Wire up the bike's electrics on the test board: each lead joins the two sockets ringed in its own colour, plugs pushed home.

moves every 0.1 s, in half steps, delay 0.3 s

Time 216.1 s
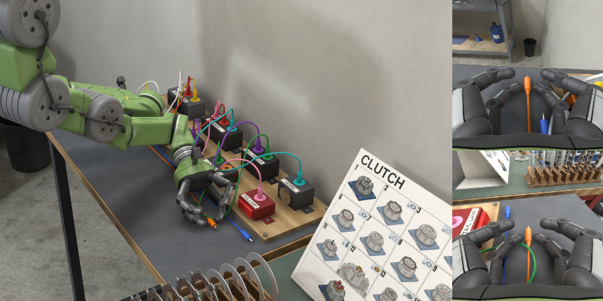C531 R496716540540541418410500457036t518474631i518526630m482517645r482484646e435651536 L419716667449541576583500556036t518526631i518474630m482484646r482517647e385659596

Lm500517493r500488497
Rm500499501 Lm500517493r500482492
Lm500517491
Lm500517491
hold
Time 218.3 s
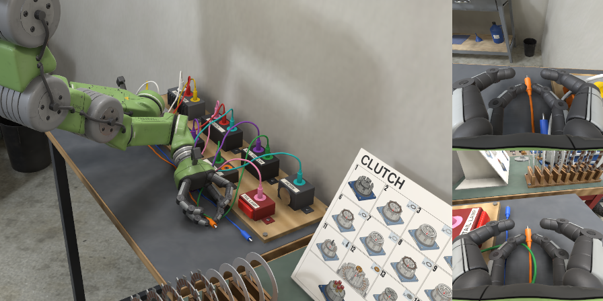C531 R496716540540541418410500457036t518474631i518526630m482513645r482490645e435651536 L419716667449541576583500556036t518526631i518474630m482492644r482514646e385659596

R495494497 L497494498498500499500
R490488494502500501500 L494488494
R482480491503500502500 L489478491497500498500
R476472489508500503500 L485470486493500496500
R473464490513500506500 L487462483486500491500
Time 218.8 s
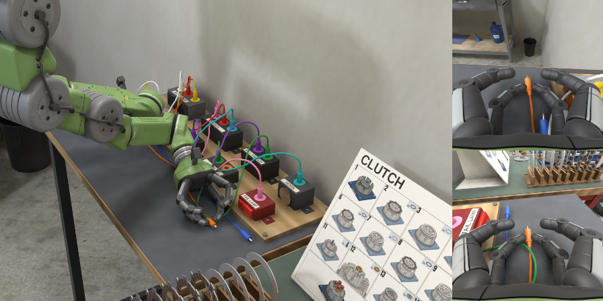C531 R495716540540541418410500457036t518474631i518526630m482513645r482490645e435651535 L419716667449541575583500556036t518526631i518474630m482492644r482514646e384659596

R471458493516500508500 L491456480483500489500
R477462499518502509500 L496462483485500490500
R486472503515502507500 L500474488488500492500
R496484502507500504500 L502486494493500496500
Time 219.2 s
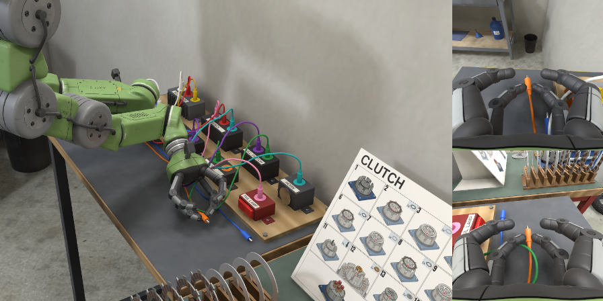C531 R491710538539547421410500456036t518474631i518526630m482513645r482490645e430650527 L417710664451548573583500556036t518526631i518474630m482492644r482514646e378658593

R500496500502500501500
hold
hold
R497498498
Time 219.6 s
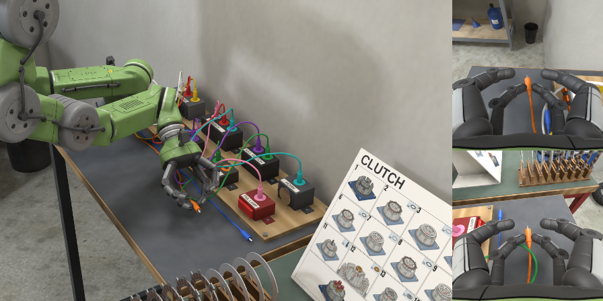C531 R487704539536557426410500456036t518474631i518526630m482513645r482490645e426647522 L417704662454557568583500556036t518526631i518474630m482492644r482514646e374656592

hold
hold
hold
L498500499
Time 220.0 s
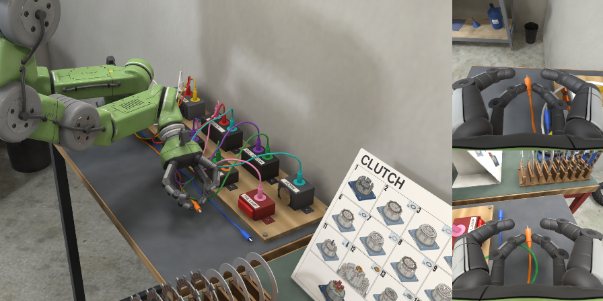C531 R488704539536557426410500456036t518474631i518526630m482513645r482490645e426647522 L417704662454557568583500556036t518526631i518474630m482492644r482514646e374656592

hold
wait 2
R490500494
R480502487
R468504480
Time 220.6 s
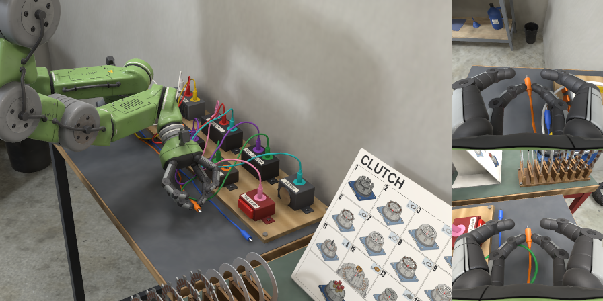C531 R488704539536557426410500456036t518474631i518526630m482513645r482490645e426647522 L417704662454557568583500556036t518526631i518474630m482492644r482514646e374656592

R459504474
R463502476
R475502484
R489500491
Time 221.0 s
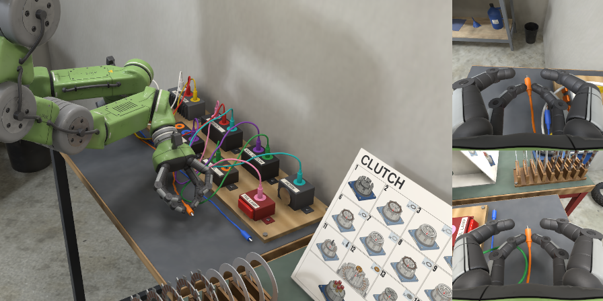C531 R482705536536557426410500456036t518474631i518526630m482513645r482490645e424647518 L417704662454557568583500556036t518526631i518474630m482492644r482514646e374656592

R496500495
R498500499
hold
L498496496499500497500
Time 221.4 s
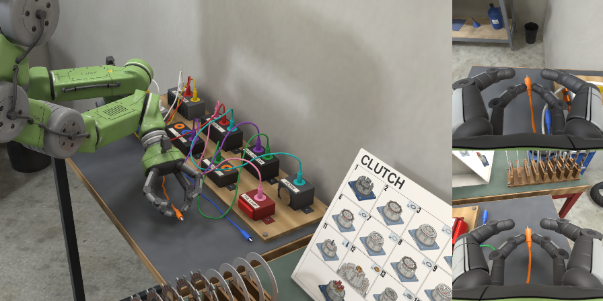C531 R478706533536557426410501456036t518474631i518526630m482513645r482490645e421647514 L417704662454557568583500556036t518526631i518474630m482492644r482514646e374656592

R501494503504502500500 L502492494499498494500
R505486508512506500500 L508486491496494491500
R511474516521510501500 L519474486492490483500
R516466524531514503500 L527466479487488475500
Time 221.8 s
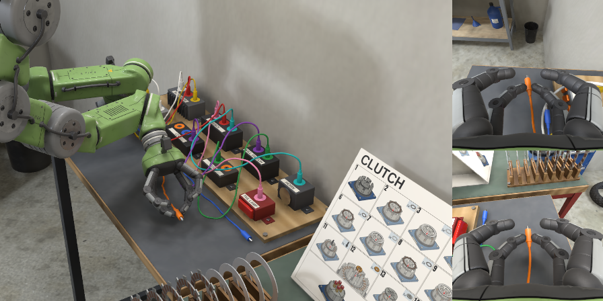C531 R478706533536558426410500457036t518474631i518526630m482513645r482490645e421647514 L417704661455558568583499556036t518526631i518474630m482492644r482514646e374656592

R520460529540518504500 L535462475484484466500
R520458532543520503500 L537460471481480462500
R521460537546522503500 L539460468480480461500
R522464540547522504500 L542464467481480459500
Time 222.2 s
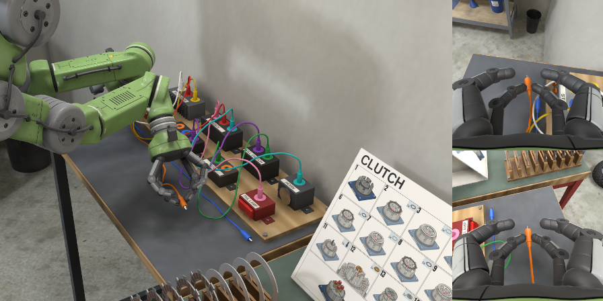C531 R481700538528571436406506465036t518474631i518526630m482513645r482490645e422644514 L422699658460569560578491562036t518526631i518474630m482492644r482514646e375654592

R524466541547522504500e512494500 L543468466481478459500
R524468541546522503500e512504500 L543470466480478461500
R524472544546522503500e512508500 L544474464480480461500
R524478544547522504500e511504498 L547478463481480459500
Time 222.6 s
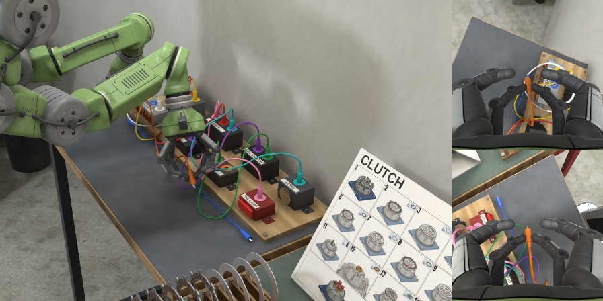C531 R485693547517590461402512485036t518474631i518526630m482513645r482490645e424639514 L432691650476587544562479575036t518526631i518474630m482492644r482514646e376650593

R523480546548522502500 L547480463481480459500
R522480547548522502500 L548482462481480459500
R523488546546522503500 L550490466481480459500
R528496546546520503500 L553496472481482459500
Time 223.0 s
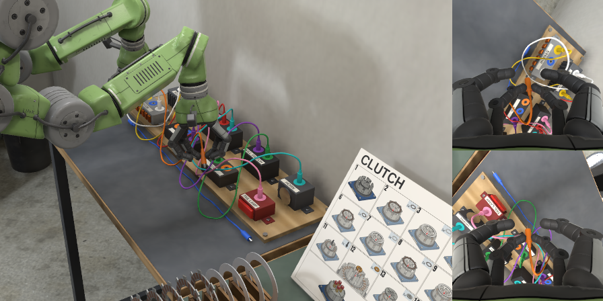C531 R491687558510599492401511506036t518474631i518526630m482513645r482490645e426640514 L443686642498596528542475587036t518526631i518474630m482492644r482514646e376646594

R529508544546520503500 L554508482480482461500
R530520543544520502500 L554520487481482462500
R524534534535516501500 L543534492486486470500
R516544524526512500500 L529544495492490479500
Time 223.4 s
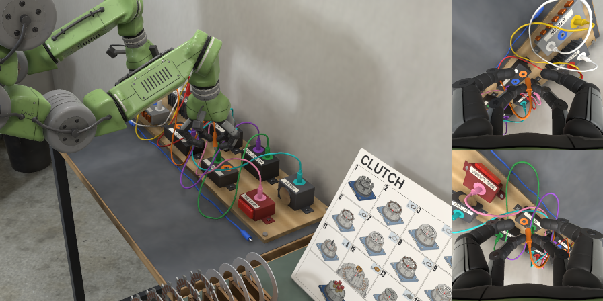C531 R497685569509596525403503524036t518474631i518526630m482513645r482490645e428641513 L455685635524596516522479595036t518526631i518474630m482492644r482514646e374647593

R507552511516506501500 L515550498496494488500
R502554504 L504552498
R497544501501502498500 L498542499
R496530500 L498526499
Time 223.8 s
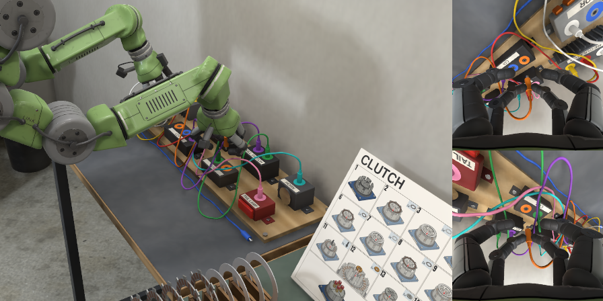C531 R502693577511588546406494535036t518474631i518526630m482513645r482490645e428647511 L465693633541591510508485599036t518526631i518474630m482492644r482514646e372651592

R497514498500500500500 L497512501
R498504499
hold
hold
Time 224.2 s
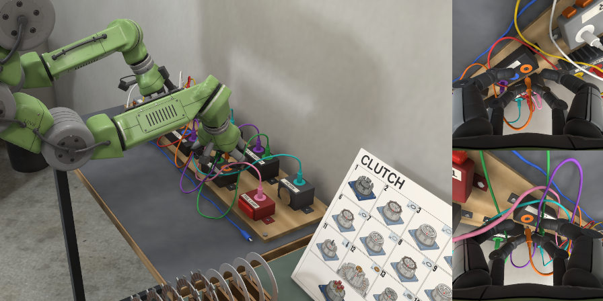C531 R502701577512587547407494535036t518474631i518526630m482513645r482490645e427650511 L465701633542590510508485599036t518526631i518474630m482492644r482514646e371653592

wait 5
R497506498 L498506499
R497512498503500499500 L500514500
R497514501 L500516500
R497512501502500501500 L498512499
